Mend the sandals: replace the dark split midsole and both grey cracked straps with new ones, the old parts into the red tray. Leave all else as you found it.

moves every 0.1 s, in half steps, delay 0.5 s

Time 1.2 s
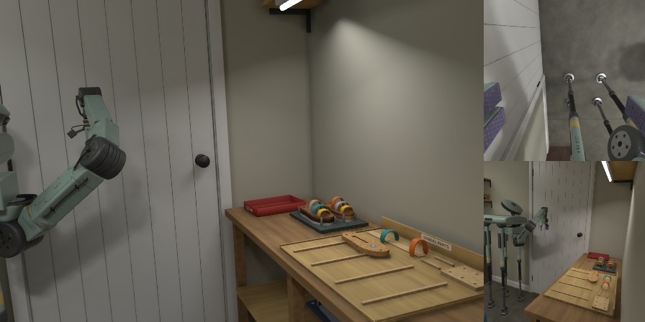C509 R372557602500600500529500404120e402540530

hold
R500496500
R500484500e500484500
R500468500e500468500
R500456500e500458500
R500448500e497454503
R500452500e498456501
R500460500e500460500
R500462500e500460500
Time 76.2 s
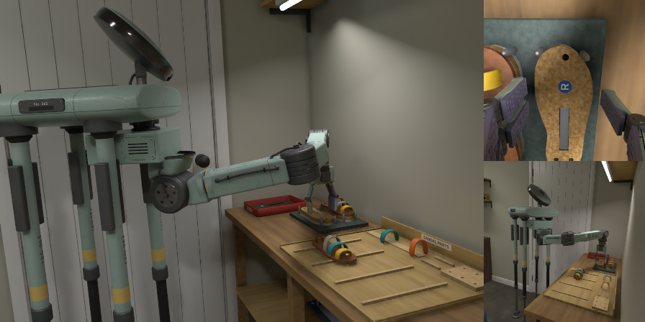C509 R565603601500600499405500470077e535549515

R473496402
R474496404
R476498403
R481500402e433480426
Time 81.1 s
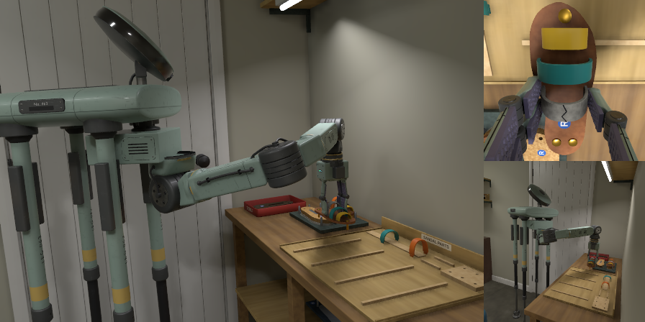C509 R568593566500600500404499470048e525543491

R470510604
R471508592
R483504557
R495500519
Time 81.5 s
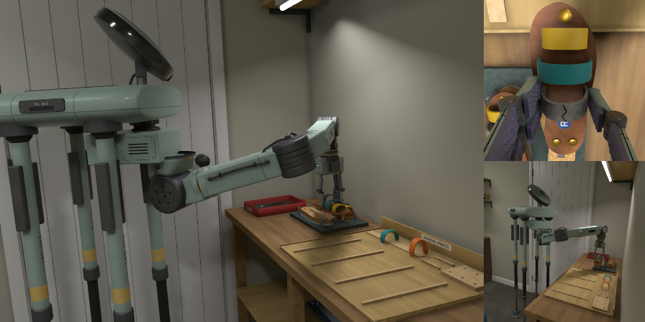C509 R569593589500600499404500471048e532542510

R500500500
hold
hold
R500500500
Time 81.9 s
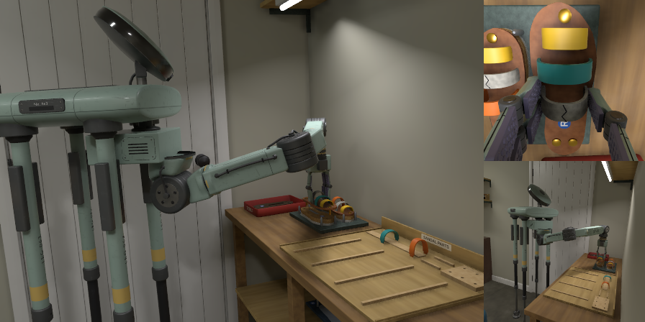C509 R563595610500600499404500471048e535542525

R500510500
R498520499499498502500
R498518499
R500512500
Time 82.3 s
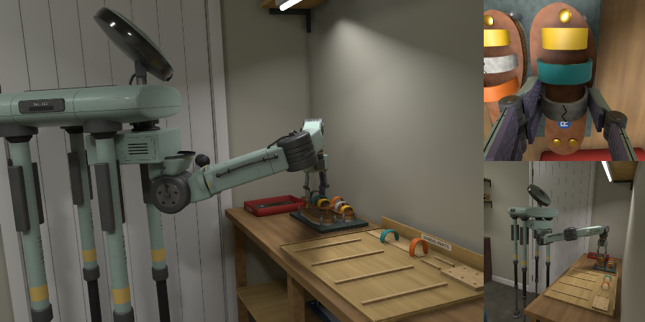C509 R563595611500600500404500471048e535543525

R500508500
R500508500
R500510500
R500512500
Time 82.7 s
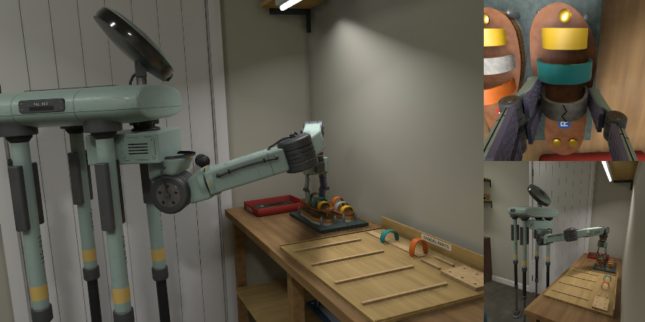C509 R562598611500600500405500470048e536544525

R500514500
R500514500
R500512500
R500510500
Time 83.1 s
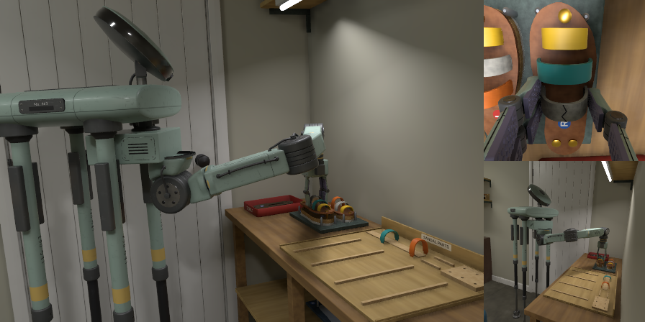C509 R562600611500600500405499470048e536545525

R501506498502502501500
R502502499500502500513
hold
R500500500500500500500
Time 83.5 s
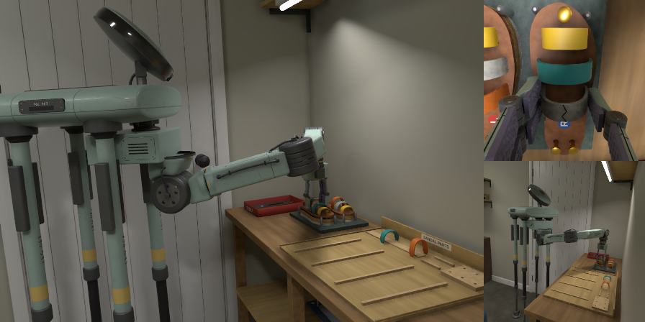C509 R562603611500600500405500470048e536547525

hold
hold
hold
R497484510
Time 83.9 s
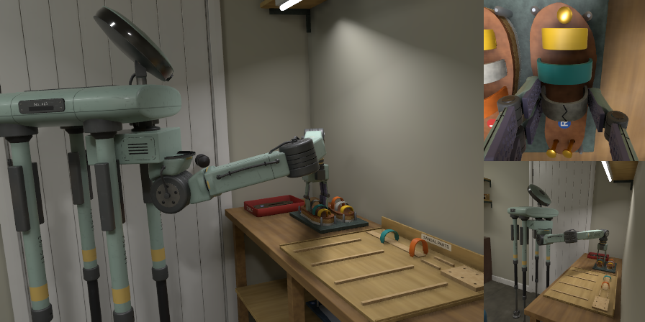C509 R563604611500600500404500471056e536547525

R492466523
R486462544
R483472556
R488486538
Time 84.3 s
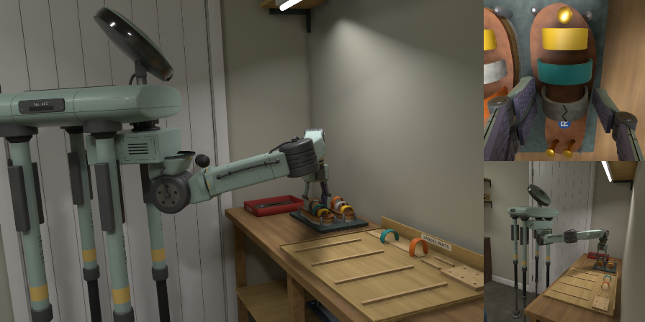C509 R563604611500600500404500471061e536547525

R496496514
hold
R500500500502500501460
R500500500502500501460
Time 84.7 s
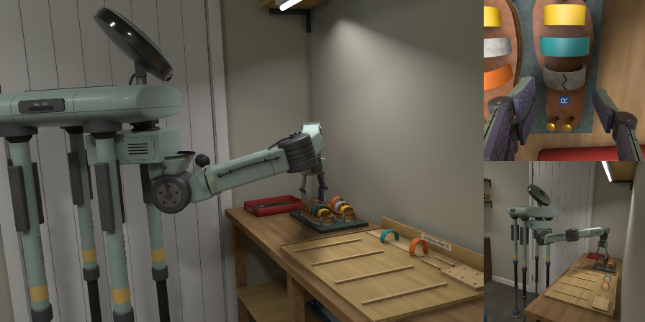C509 R560597619500600500404500471061e536544532

R500500500500500500460
R500500500500500500460
R500500500500500500460
R500500500500500500460
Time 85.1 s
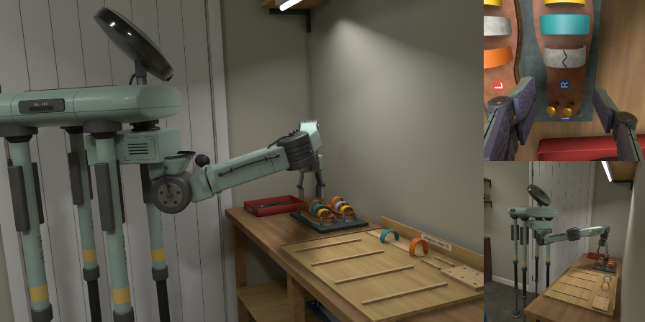C509 R560596621499600500404500471061e536544534

R500500500500500500466
hold
hold
hold
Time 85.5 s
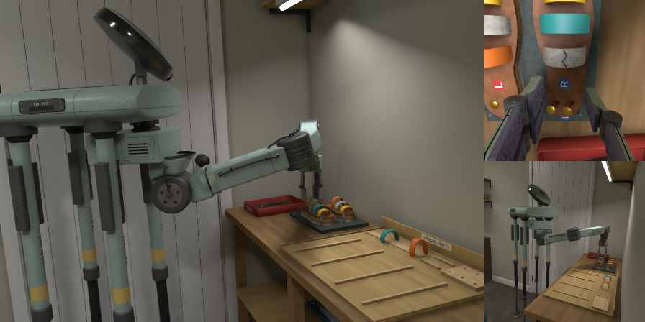C509 R560596621499600501404500471033e536544534

hold
hold
R512508532499500498500
R524514558
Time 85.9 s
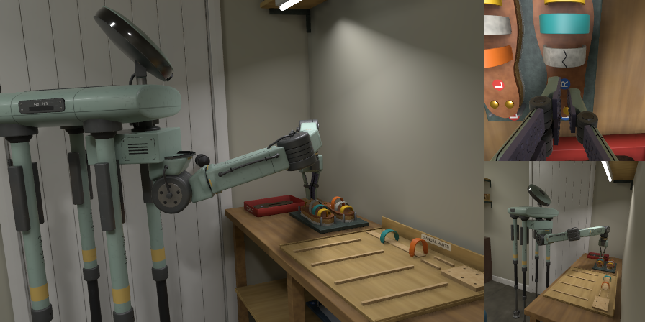C509 R560596621499600501404500471000e536544534

R518516548
R509514521
R504512507
R501510502
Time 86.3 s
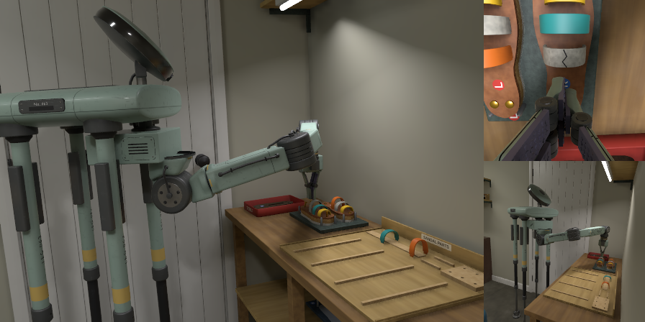C509 R561597623500600500404500471000e536544537

R498506499
R496502499
R494500498
R494502500
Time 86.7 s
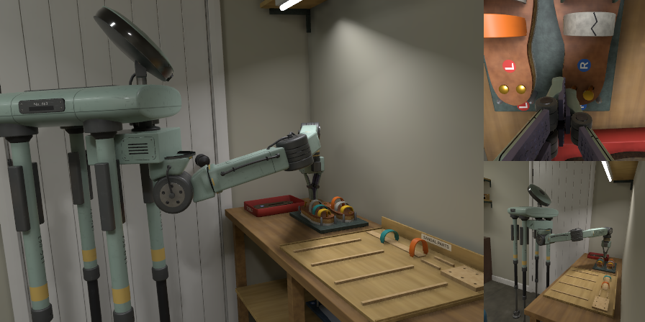C509 R563600630500600500404500471000e536546544

R494502500
R494502500
R496506499
R500512500
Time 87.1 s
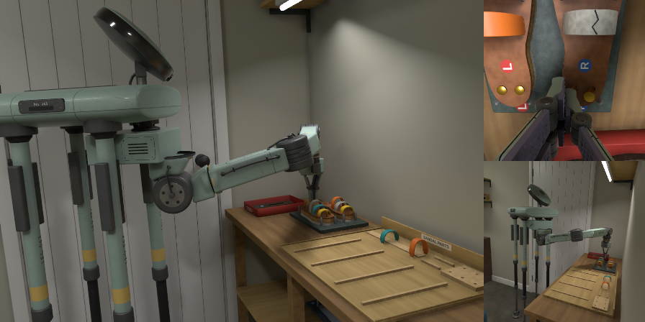C509 R563601630501600500404501471000e536546544

R500516500
R500516500
R500516500
R502518501
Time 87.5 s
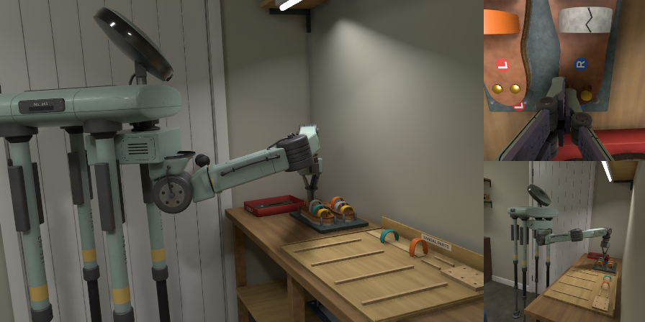C509 R561601630501600500404501471000e536546543

R502520501
R500524500
R501528498
R501524498
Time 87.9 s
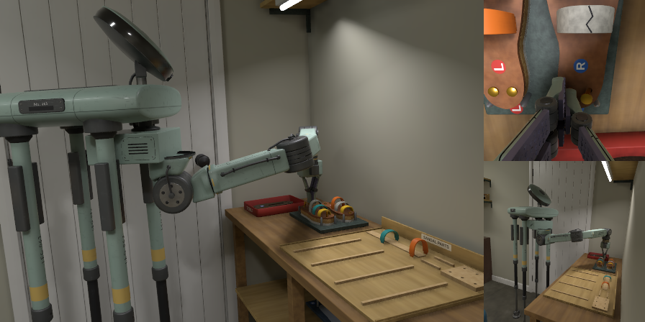C509 R561603630501600500404501471000e536547543

R500518500
hold
hold
R494480498
